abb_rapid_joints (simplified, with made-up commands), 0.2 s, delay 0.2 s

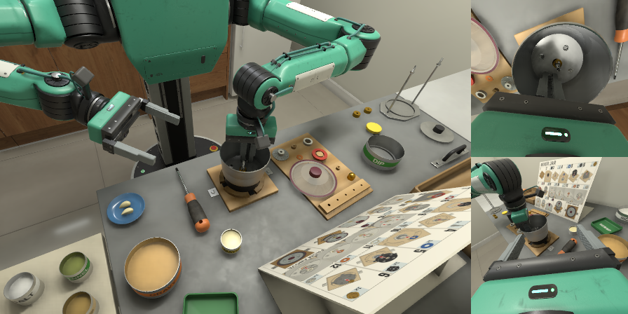R joints 128 72 -136 138 2 -13 -89, 509 -167 182, 63 73 -26, 76 -65 0, 110. L joints 89 23 -87 102 90 -93 -128, 536 25 62, 0 0 -100, -47 -88 0, 8. Torso joints 539. Base. Camera 906 -230 550, -58 35 -74, 46 89 6
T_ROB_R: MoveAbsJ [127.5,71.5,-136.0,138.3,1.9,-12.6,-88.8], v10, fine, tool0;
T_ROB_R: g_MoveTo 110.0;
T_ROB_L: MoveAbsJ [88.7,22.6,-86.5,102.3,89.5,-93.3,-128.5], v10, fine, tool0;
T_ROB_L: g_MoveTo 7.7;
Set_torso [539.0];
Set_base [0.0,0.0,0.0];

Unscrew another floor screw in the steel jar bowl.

T_ROB_R: MoveAbsJ [126.9,71.6,-135.6,138.2,1.5,-12.7,-88.7], v20, fine, tool0;
T_ROB_L: MoveAbsJ [88.2,22.6,-86.1,102.5,88.9,-93.5,-76.0], v10, fine, tool0;
T_ROB_L: g_MoveTo 0.0;
Set_torso [540.7];
